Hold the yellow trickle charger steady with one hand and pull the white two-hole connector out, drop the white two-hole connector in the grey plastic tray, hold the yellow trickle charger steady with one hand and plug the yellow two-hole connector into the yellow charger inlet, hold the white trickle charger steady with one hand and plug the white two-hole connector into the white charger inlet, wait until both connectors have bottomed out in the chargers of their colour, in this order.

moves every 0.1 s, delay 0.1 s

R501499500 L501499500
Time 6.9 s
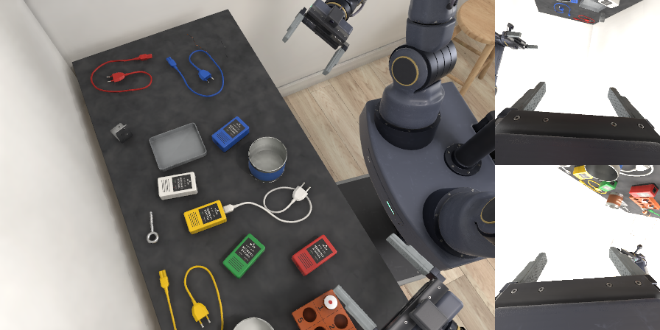C565 R532660393448507415580540455110e587585424 L545643275436507576424505435110e630584261

R501497500 L501497500
R501490500e500491500 L501490500e500491500
R501481500e500482500 L501481500e500482500
R501475500e501477499 L501475500e501477501
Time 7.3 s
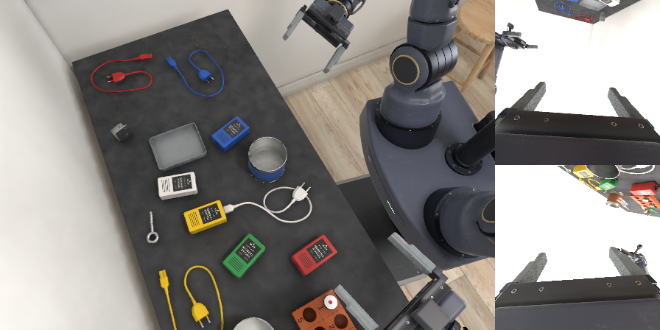C565 R532657393449507415580540455110e587583423 L545640275436507576424505435110e630583261

R501474500e503477496 L501474500e502478503
R501476500e502478498 L501476500e501479502
R501480500e499480501 L501480501e499480499
R500486501e494483507 L501486501e496481495
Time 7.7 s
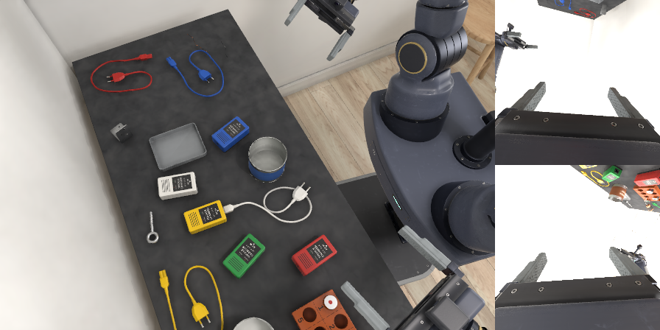C565 R532647393448507415580540455110e588573422 L545629275436507576424505435110e631573262

R500494500
hold
hold
hold
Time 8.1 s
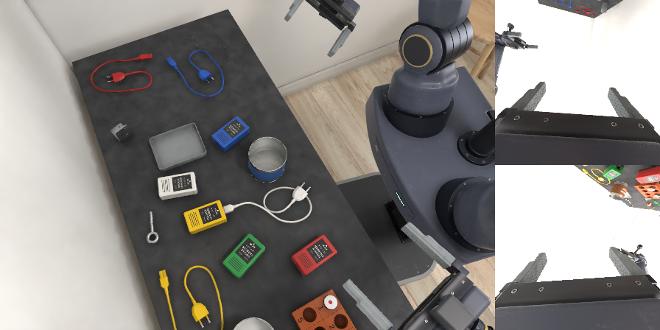C565 R531645393449507415580540455110e586569424 L545627276436507576424505435110e630568261

hold
B500499502
B501491509
B503479521
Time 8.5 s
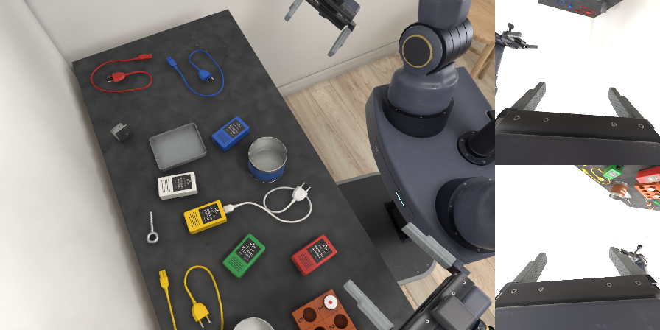C565 R531645393449507414580540455110e586569424 L545627275435507576424505435110e630568261

B506466534
B508455545
B510446555
B512441561
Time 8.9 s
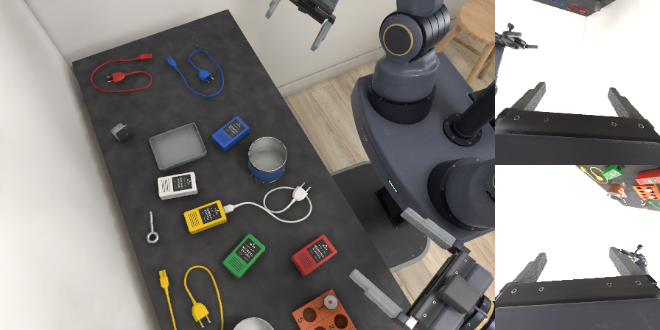C565 R520645397458507409585540464110e573569432 L547627281428507569432505427110e632568274

L500500499 B513437565
B513437564
B512439562
B510445556
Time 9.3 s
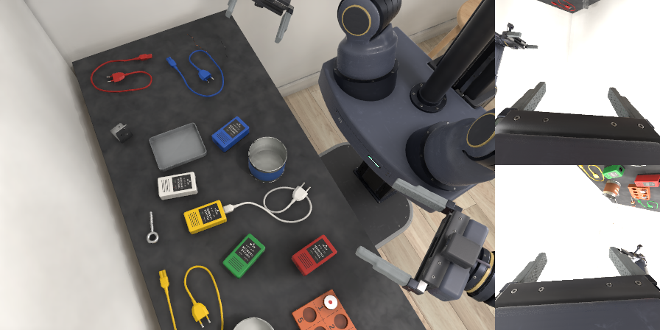C565 R499645399476507403590540481110e546569444 L547627291416507554446505416110e632568299

B508454547
B507464537
B504477523
B501490510
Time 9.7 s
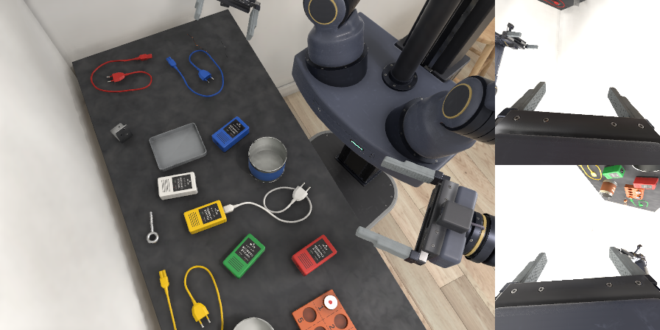C565 R484645399489507401592540493110e523569449 L546627298410507543458505410110e629568318

hold
hold
hold
hold
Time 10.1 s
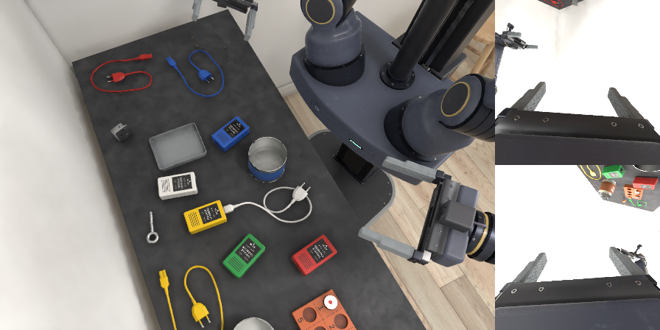C565 R484645398490507401591540493110e521569450 L547627297409507542459505409110e629568320

hold
hold
hold
R500504495503499502500 L497505502495500500500
R498510488507499505497 L492511504489500500494
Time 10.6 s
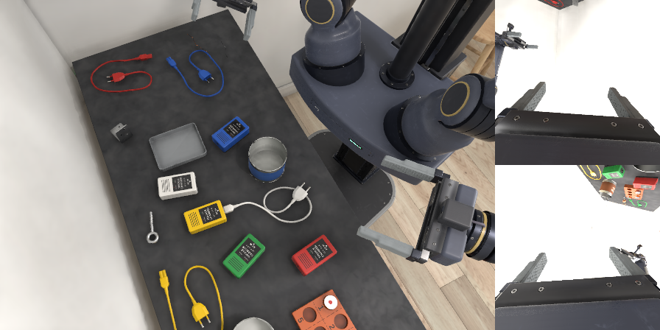C565 R484645398490507401592540493110e521569450 L546627298409507542458505409110e629568321

R497515481511498508500 L489516506485501500500
R497519477514496509495 L487519507482501499490
R497521475515495510500 L487520506481501499500
R496521476515495510500 L487519507481502499496
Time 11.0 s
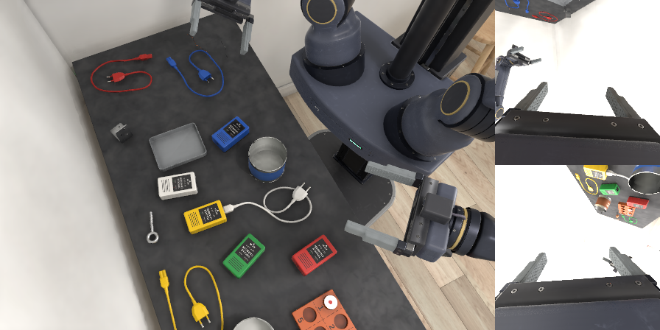C565 R483651391492520402587549503106e521568449 L542634300410516540458487410100e628568319

R496521476515495510500 L487519507481503499500
R496521476514494509497 L487520506481503499497
R496520476514493509500 L487520506482503499500
R496520476514492509500 L487519507482503498496
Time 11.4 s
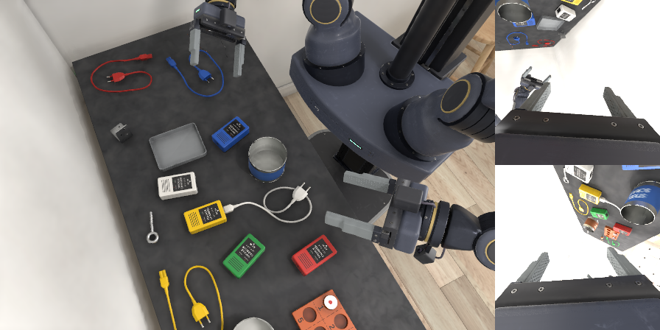C565 R481660380496540408578558522102e519569448 L535642302412528538454463419093e627569317

R497520476514492509500 L487519507482504498500
R497520477514491508496 L487519507481505498496
R497520477514490508500 L487520506482505498500
R496521477514490507500 L487520506482505498496
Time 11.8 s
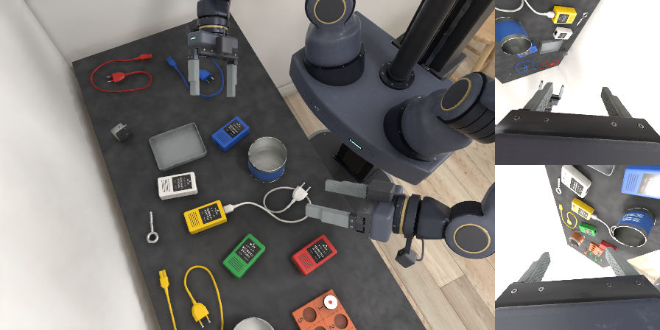C565 R479669369501557418566561544098e512571447 L529651305415539534448444435085e624570314

R496521476513489507500 L487520507482506498500
R496520477513489507496 L488519507482507498496
R497520476513488506500 L487519507482507497500
R497519476513488505500 L488519506482507497497
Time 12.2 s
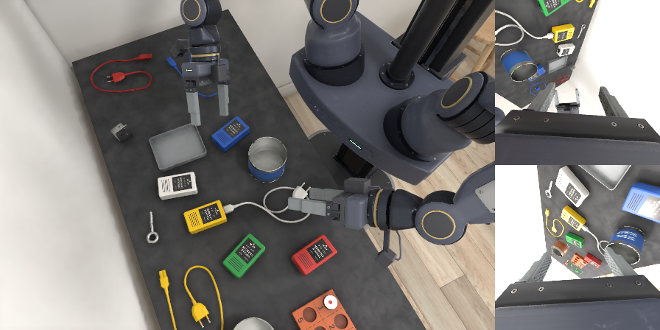C565 R477678359506573431551557565094e502575440 L523660308419550530442431456077e620572309

R497519477513487505500 L487519506482508497500
R497519478512487505496 L488519506483508497496
R497520477512487504500 L488519507483508497500
R497519477512486503500 L488519506484508497496
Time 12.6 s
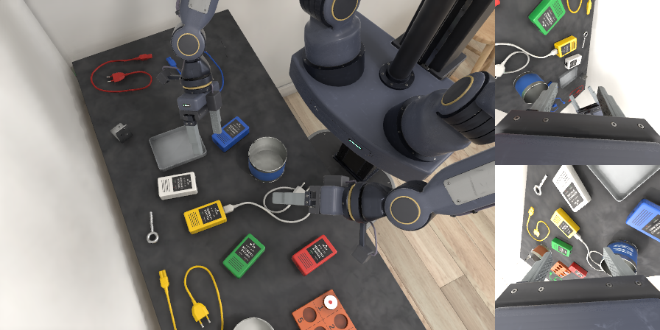C565 R475687349512584448533546582090e495578424 L517668310424561524435426482070e614574304

R497519478512486502500 L488519506484509496500
R497519478511485501496 L487519507484510496496
R496519477511485501500 L487519507484510496500
R496518477511485501500 L487519506484510496497
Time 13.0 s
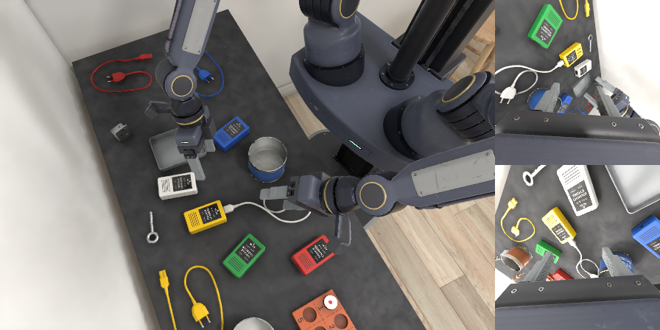C565 R474695339518592466514532594086e492584405 L512676312430569518431428508062e605577300

R497518477510485500500 L488518506485510496500
R497518477510485498497 L488518507485511495496
R496518478510485498500 L488518506485511495500
R496518478510485498500 L487519507485511495496
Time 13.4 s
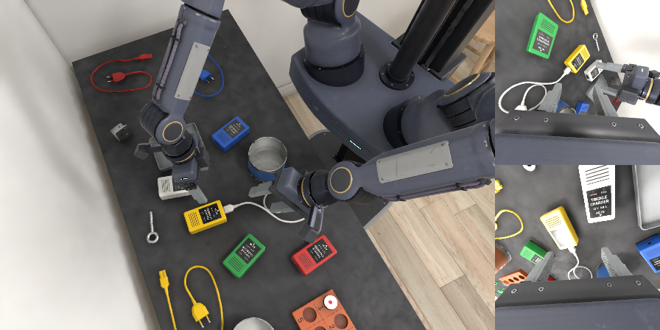C565 R472703329525596486492516598083e489595387 L506685314438577512430438534055e592578302

R497518477509485497500 L488519506486511494500
R497517477509485496497 L488519507486512494496
R497513483507488496500 L487517507486512494500
R499509487505492497500 L487519507486512493497
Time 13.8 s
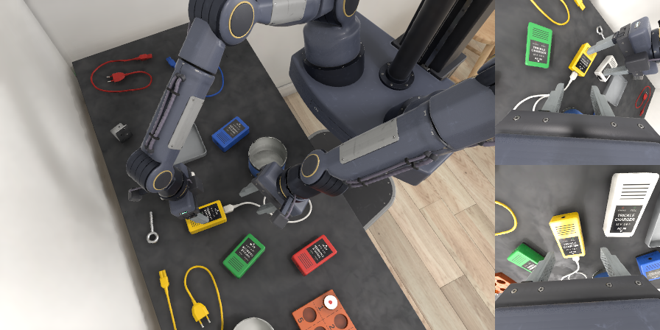C565 R470711319530595506471503596080e489613372 L500693317446584505433453558047e576578313

R499504494502496499500 L487518506487512493500
L488518506488513493496
L488518506488513493500
L488518507488513493496
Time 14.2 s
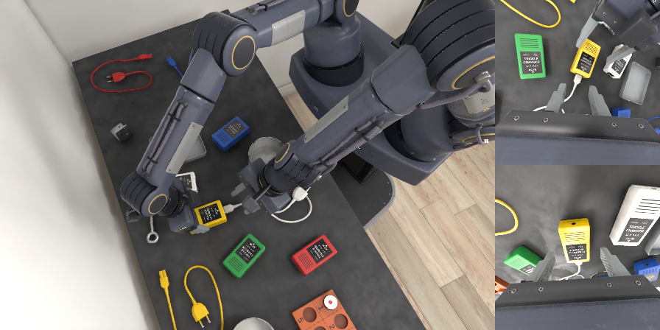C565 R470714316532594513463500593080e489622366 L495701319455589498442472577040e560581331

L488518506488513493500
L488518506489513492500
L490515505491511493500
L493511504493508495500
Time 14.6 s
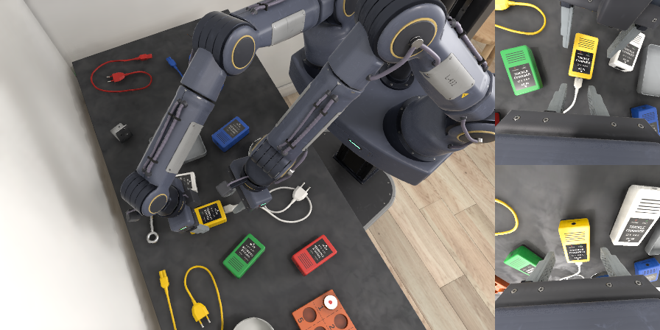C565 R470714316532594513463500593080e489622367 L489709321464593491456492590036e549589348

L497505502496504497500
L499501501499502499497
L501499500500501500497
hold
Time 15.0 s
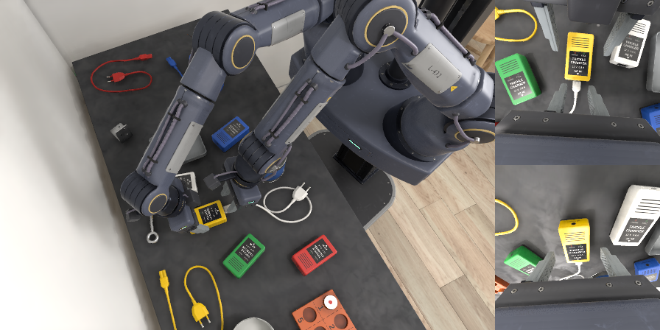C565 R470714316532594512464500593080e489622367 L487712323468594487464500593036e545594355

L501499501500499500497
hold
hold
hold
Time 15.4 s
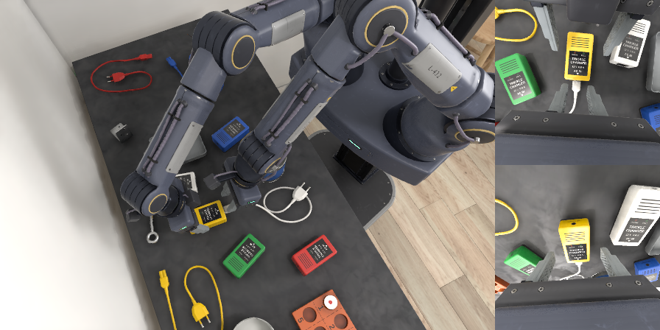C565 R470714316532594512464500593080e489622367 L487712323469594487463500593033e545594355

hold
hold
R502499501 L502499500
hold
L502499500
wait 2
R501505500 L501506500
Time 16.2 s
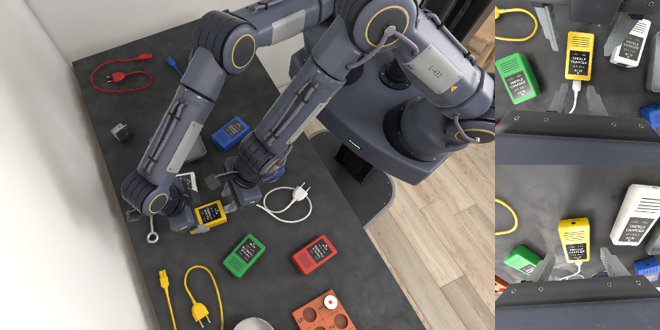C565 R470714316532594512464500593080e489622367 L487712322469594487463500593033e545594355

R501512499 L500513500
R501517499 L500518499
R500517499 L500519499
R500515499 L501517500
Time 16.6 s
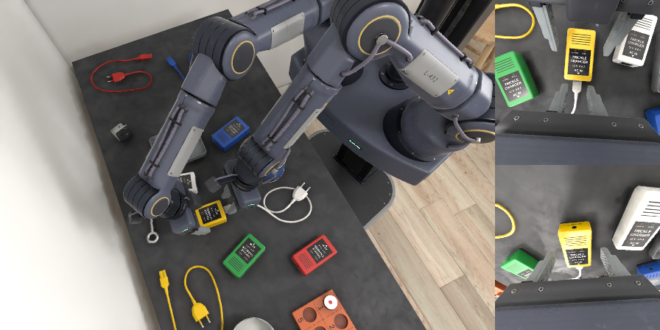C565 R470718315532594513463500593080e489625366 L487717322469594487463500593033e543597353

R500513500 L501514500
R501511500 L501511500
R501510501500499500500 L501510500
L501506500
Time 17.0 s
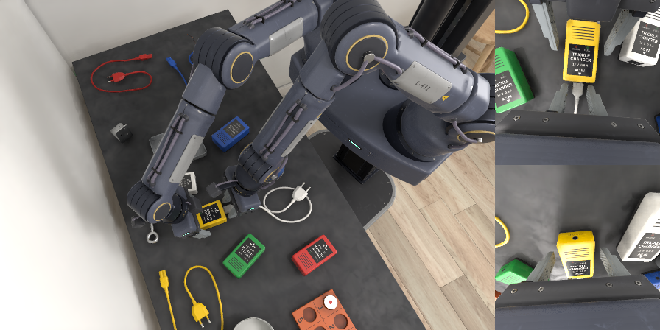C565 R469724315532594513464500593080e489630365 L487724322469594487463500593033e540601350

hold
hold
R502499500 L501499501
hold
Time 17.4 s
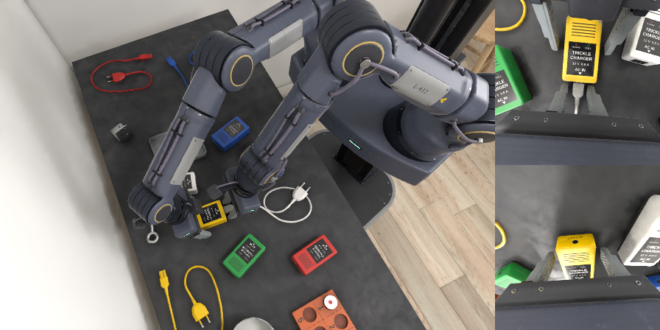C565 R470726315532594513463500593080e489631364 L487725322469594487463500593033e539602349

hold
R501499500500500500460 L501499500500500501467
R501499500500500500460
R501499501500500500460 L501499500500500500500
R501499501500500500460
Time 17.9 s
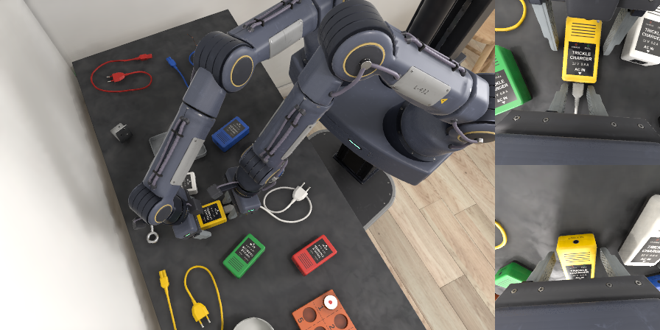C565 R470726315532594513463500593072e489631364 L487725322468594487463500593033e540602348

R501499501500500500460
R501499500500500500490
R501499500500500500490
R501499500500500500490
L503500501
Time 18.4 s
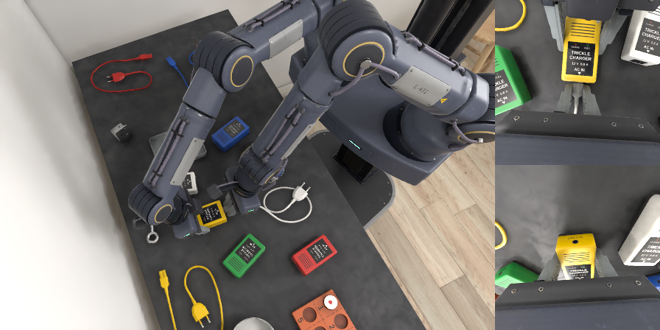C565 R470726315532594513463500593055e489632364 L487725322468594487463500593018e540602349

R501499501 L506500502
L509500504
L512500505
L515500506
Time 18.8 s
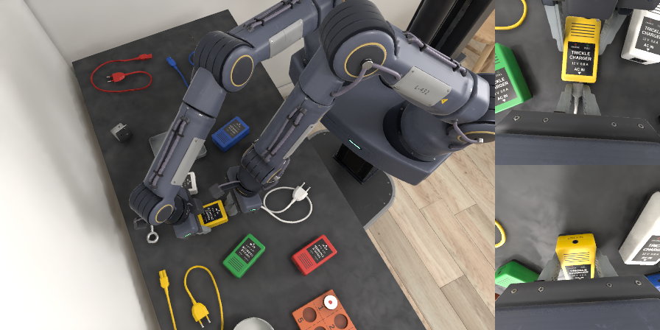C565 R471726315533594513463500593055e489631364 L488725322467594487463500593018e540601348

L518500507
R494500499499501502500 L521501509
L524502510
L521501509
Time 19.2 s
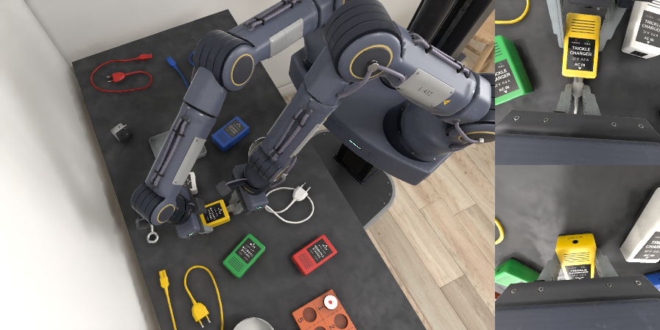C565 R471726315532594513463500593055e489631364 L492725324467593487463500593018e541599346

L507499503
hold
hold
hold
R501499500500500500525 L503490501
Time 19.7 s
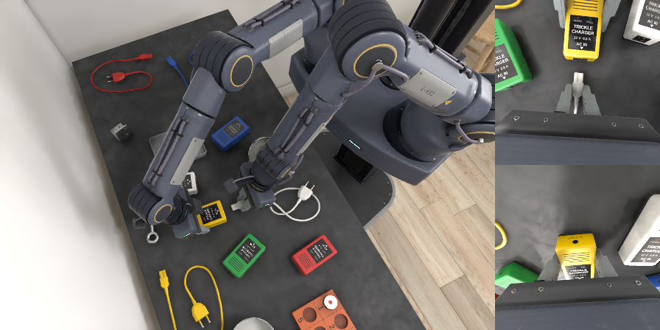C565 R470726315532594513463500593055e489631364 L496726326468594487463500593018e542598346

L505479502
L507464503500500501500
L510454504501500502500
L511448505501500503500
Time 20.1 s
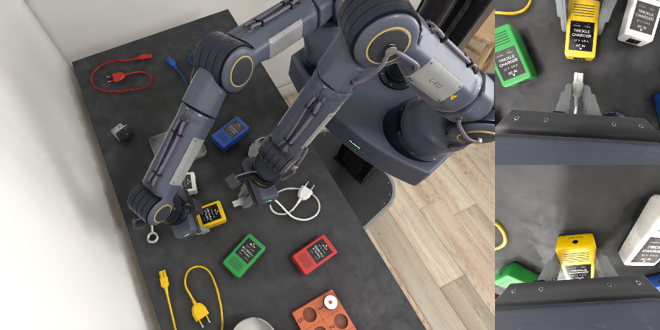C565 R469726315532594513463500593055e489632364 L497718326468594487463500593019e547591349

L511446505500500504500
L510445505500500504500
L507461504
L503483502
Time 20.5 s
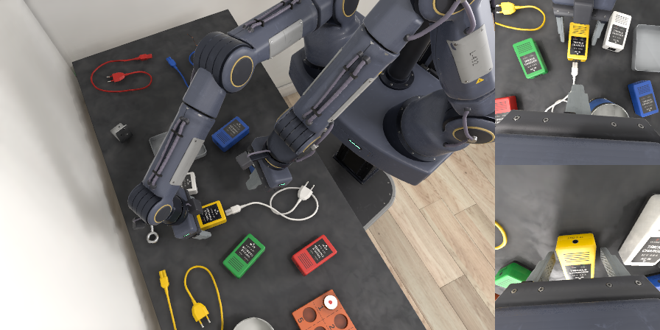C565 R470726315532594513463500593080e489632364 L501695328462592488464497593000e564577355

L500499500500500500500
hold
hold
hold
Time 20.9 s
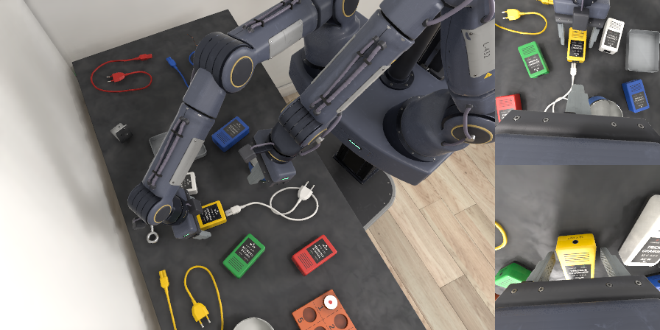C565 R469726315532594513463500593080e489632364 L502691329462592489464496593000e567575357

L498507499499500499514
L494517496499499497517
L488530494498499495500
L484539492498499494529
